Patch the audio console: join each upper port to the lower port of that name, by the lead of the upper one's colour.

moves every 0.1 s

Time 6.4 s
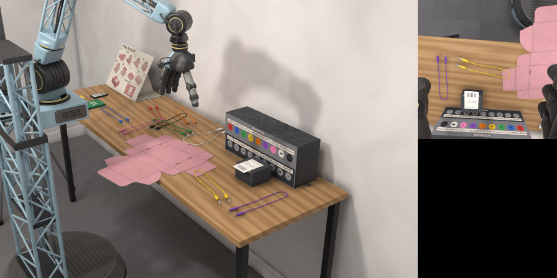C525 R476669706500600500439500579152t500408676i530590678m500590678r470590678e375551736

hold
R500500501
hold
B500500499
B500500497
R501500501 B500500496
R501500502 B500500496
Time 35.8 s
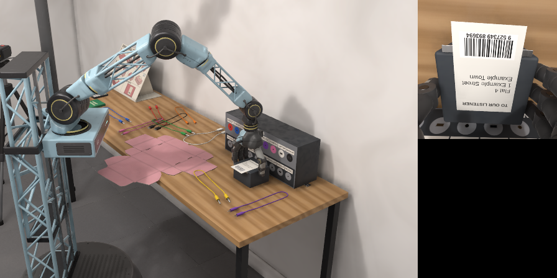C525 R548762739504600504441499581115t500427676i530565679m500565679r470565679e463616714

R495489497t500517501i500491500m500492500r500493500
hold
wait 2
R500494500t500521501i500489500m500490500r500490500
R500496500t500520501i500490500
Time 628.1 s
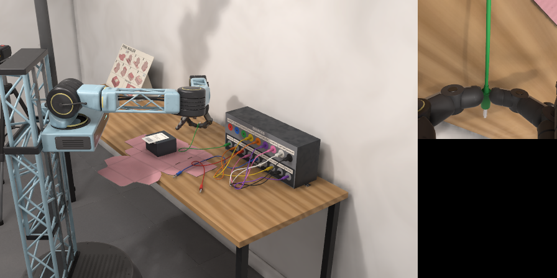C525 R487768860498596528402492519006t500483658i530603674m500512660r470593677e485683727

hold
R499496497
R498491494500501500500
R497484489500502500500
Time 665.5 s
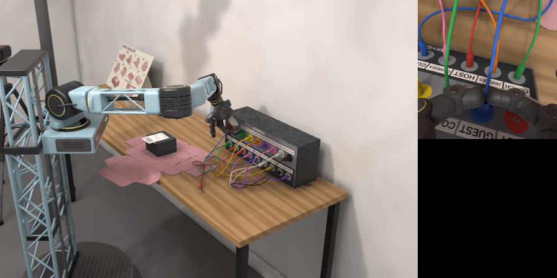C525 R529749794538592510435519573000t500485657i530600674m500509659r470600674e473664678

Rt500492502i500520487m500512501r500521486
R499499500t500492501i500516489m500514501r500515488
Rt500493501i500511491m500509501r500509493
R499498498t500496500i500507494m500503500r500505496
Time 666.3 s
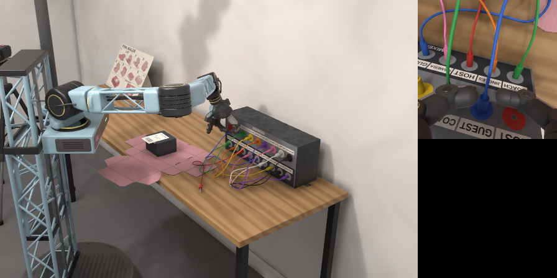C525 R528747794538592510434519573021t500476658i530622659m500521660r470624658e473663677

Rt500501500i500504497
hold
R499498500i500503497
R498495499i500501499
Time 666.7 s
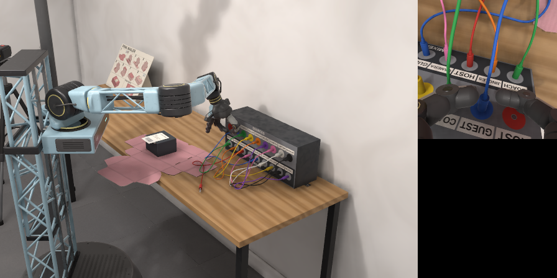C525 R528747794537592510434519573020t500477658i530625657m500520660r470623658e473663677

R495491496500501500500e497496495
R491488492500503500500e495494492
R485486486500506500500e493491490
R479485481500510500500t500499500m500501500e491487488
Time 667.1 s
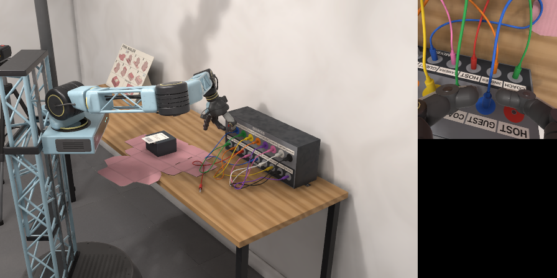C525 R523742789538592508439519577020t500477658i530625656m500520660r470623658e471660674

R474488476500514500500e489485485
R471491472500516500500e488486485
R473494472500518501500e489489485
R477496473501519502500e491493489
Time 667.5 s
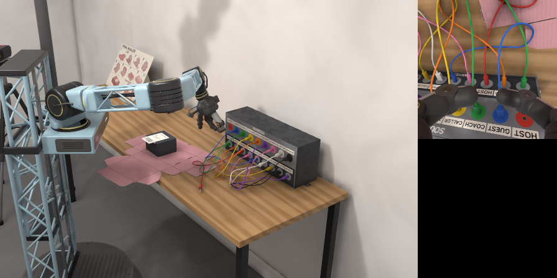C525 R513738779539592501455519587022t500476658i530625657m500521660r470623658e466655667

R482499476501519502500e493496490
R487502479501519502500e495499491
R491503480502519502500e495500492
R493504481503518502500e495502492
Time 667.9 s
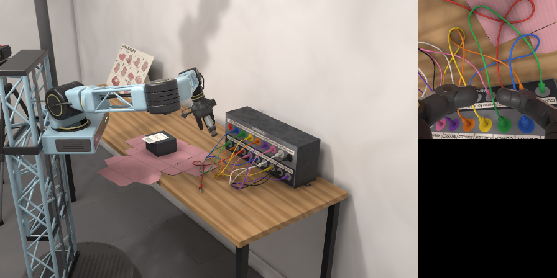C525 R507739769536593492483514598022t500476658i530625657m500521660r470623658e463654663

R493503481503518502500e495503492
R493503482503519502500e495503491
R493503482503519501500e494503490
R493503481503518501500e493503489
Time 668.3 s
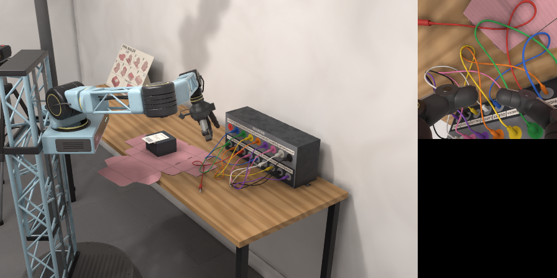C525 R504740761531594488509509599022t500476658i530625657m500521660r470623658e461655659

R493503481503518500500e493503490
R494503481503518500500e493504490
R494503482503518500500e493504490
R493503481503518500500e492504489
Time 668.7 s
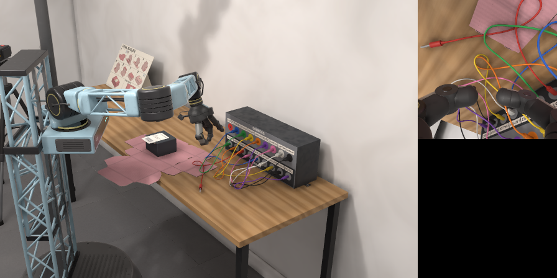C525 R501741753528595485535505594022t500476658i530625657m500521660r470623658e457657654

R493504481503519500500e491503487
R493504481503519500500e491504488
R493503481503518499500e490504487
R493503482503518499500e490505487
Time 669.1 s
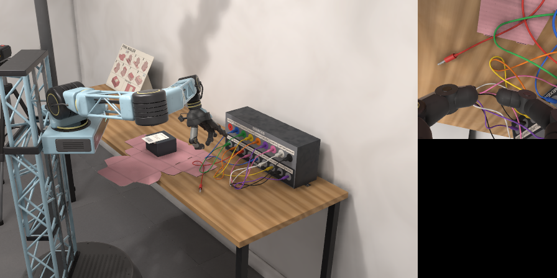C525 R498743746524595483558500581022t500476658i530625657m500521660r470623658e453658648

R493503482503518499500e489504486
R493503482503518499500e489504487
R494503481502518498500e489503487
R494504481502518498500e490505489
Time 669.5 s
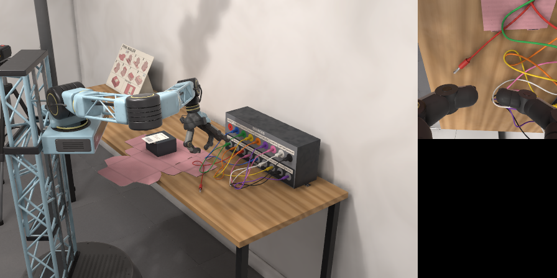C525 R496744738521596481577496563022t500476658i530625657m500521660r470623658e449660643

R495507483502518498500e491505490
R496509484502519499500e494505494
R497513486501519499500e498509497
R499515487500518500500e500510498
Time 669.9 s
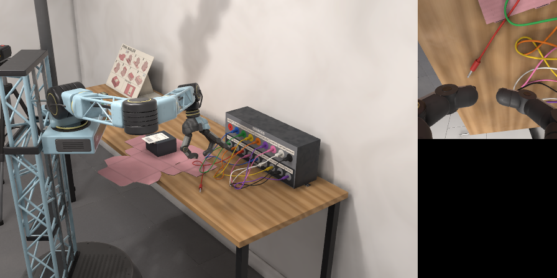C525 R494749731517596478591493540022t500476658i530625657m500521660r470623658e446663639

R500517488500518500500e501510499
R501517488500518500500e501511499
R500518489499518500500e502512499
R501517489499518500500e503513501
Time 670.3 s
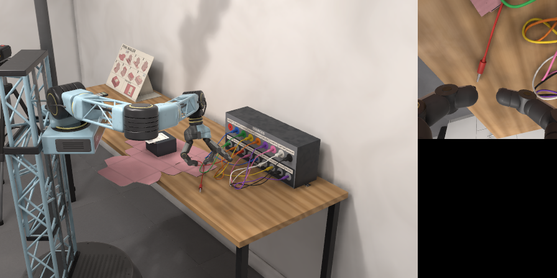C525 R494756726511596474599493515022t500476658i530625657m500521660r470623658e446668639

R500516490500517500500e500512498
R500514491500515500500e499510497
R500511493500511500500e500508499
R500507496499507500500e501506500
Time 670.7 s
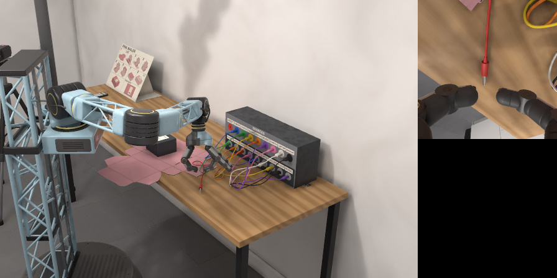C525 R494761723505596472600494496022t500476658i530625657m500521660r470623658e446672638

R500503497500504499500e500502501
Re499499500
R500500500500500500500
hold
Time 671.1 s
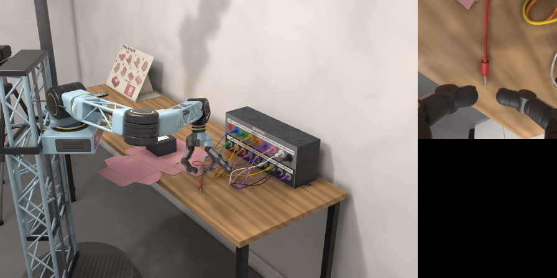C525 R494762723505596472600493494022t500476658i530625657m500521660r470623658e446672638

hold
R500503500500500499500
R500508501
R500517502500500498500e502512501
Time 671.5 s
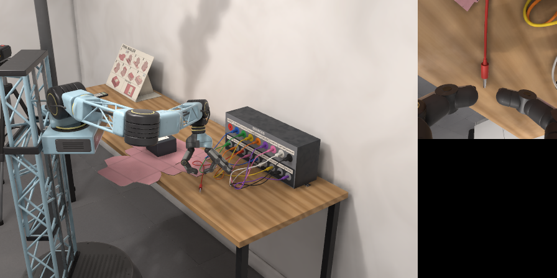C525 R494764723506596472599492494022t500476658i530625657m500521660r470623658e447673638

R500525502500500498500e503518502
R499528502500500498500e503518502
R500525502e503515502
R500520501500499499500e501512501
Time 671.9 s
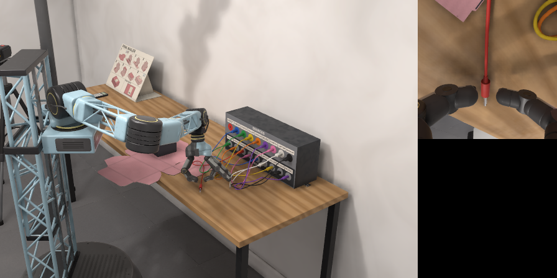C525 R494775724508596472599490493022t500476658i530625657m500521660r470623658e448680639

R499517500e501510501
R499512500r500502498e501507500
R500505500e501502500
R500505500r500502497e501503500
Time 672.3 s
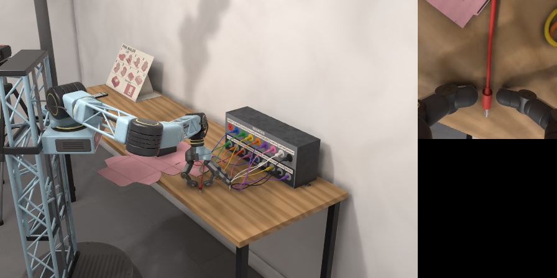C525 R494779724508596472599490494022t500476658i530625657m500521660r470624658e448682639

Rr500503497e501501500
Rr500504496
Rr500505494
Rr500504495
Rt500502500m500497500r500501499
Rt500504500m500495500
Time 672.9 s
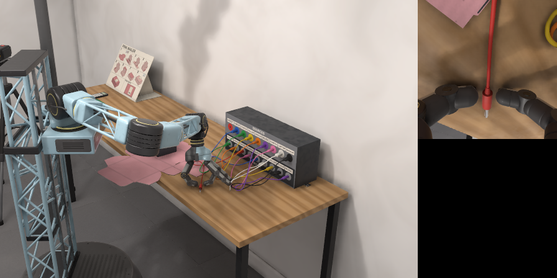C525 R494779724508596472599490494021t500476657i530625657m500521660r470624658e448682639

Rr500501499
Rt500504501m500495500
Rt500503501m500495500
Rt500503501m500495500
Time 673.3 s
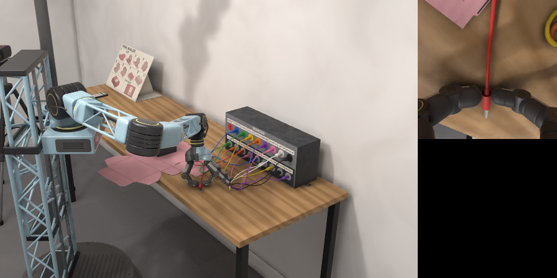C525 R494779724508596472599490494010t500481658i530625657m500514660r470623659e448683639

Rt500503500m500495500
Rt500501500m500501500
Rt500502498i500498502m500495497r500501499
Rt500502499i500495505m500494497r500499500
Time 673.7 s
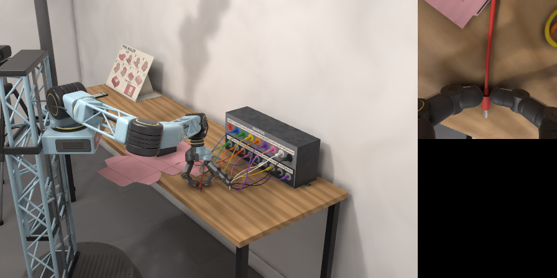C525 R494779724508596472599490494007t500482657i530624657m500513660r470622659e448683639

Rt500502499i500494505r500498501
Ri500496503m500495498r500499501
R500501500r500501499
Ri500502498r500502498
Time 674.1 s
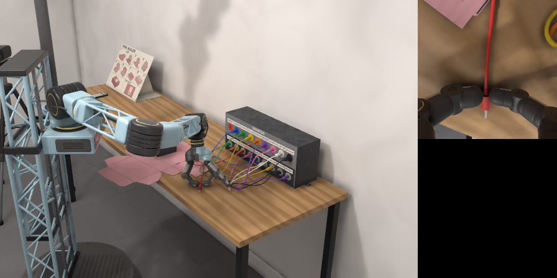C525 R494779724509596472599489494007t500482657i530616664m500512660r470619662e448683639

hold
Rr500498502
Rr500495503
hold
Rr500498501
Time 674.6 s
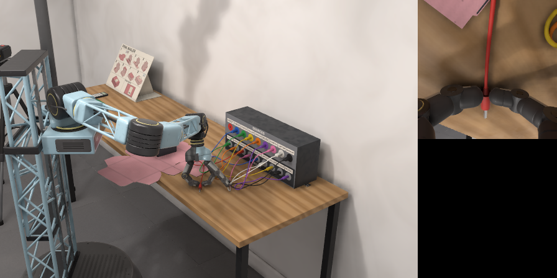C525 R494779724509596472599489494007t500482657i530615665m500512660r470616664e448683639

Rr500499501
R500500500
R500498500
R500495500
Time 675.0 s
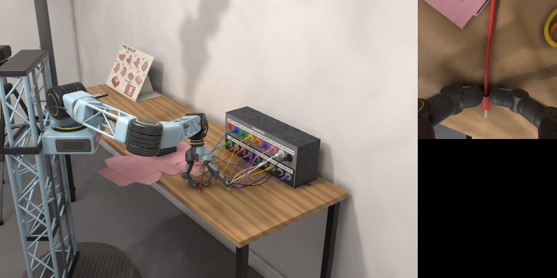C525 R494779724509596472599489494007t500482657i530615665m500512660r470616664e448682639

R500490500t500503499i500503497m500495498r500498502
R500486500i500501499m500494497r500494504e498495498
R500481500t500504498i500499500m500493497r500493505e498492498
R500480500t500505498i500499501m500492496r500493504e498489498
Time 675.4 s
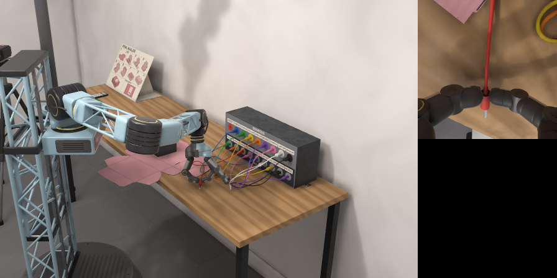C525 R494774724508596472599490494006t500482658i530612668m500512660r470611668e448680639

R500482500i500499501r500492505e498488498
R499489500i500499500r500492505
Rr500492505
R500497500
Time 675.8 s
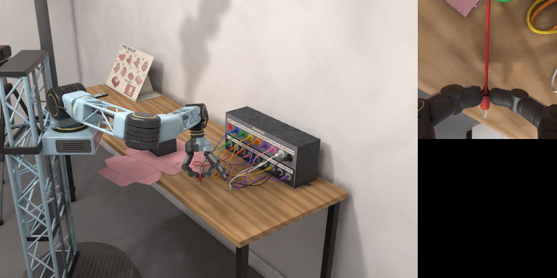C525 R494768724509596472599490494006t500482658i530608670m500512660r470602673e447676638

Ri500494503
Ri500492505
hold
Ri500493503r500499500
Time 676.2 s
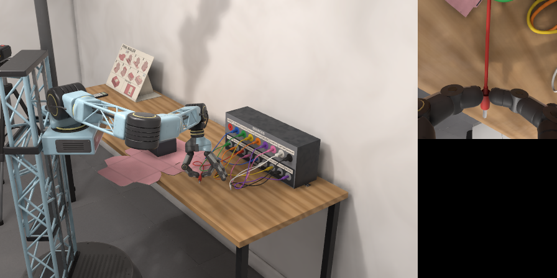C525 R494768724508596472599490494006t500482658i530602673m500512660r470599675e447676639

Ri500497501
R500498500
R500494501500499500500i500496501r500498501
R499487502500497500500
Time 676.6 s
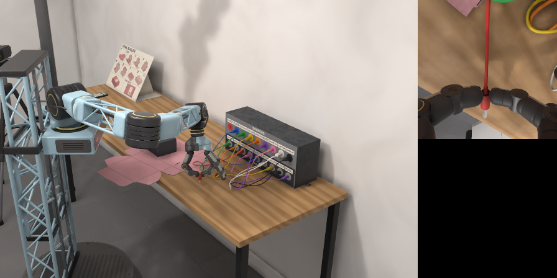C525 R494767724508596472599490495006t500482658i530596675m500512660r470598675e447675639

R499478504500495500500e499488500
R499470505500493500500e498484500
R499465507500490500500e497479500
R497466509500488500500e497478501
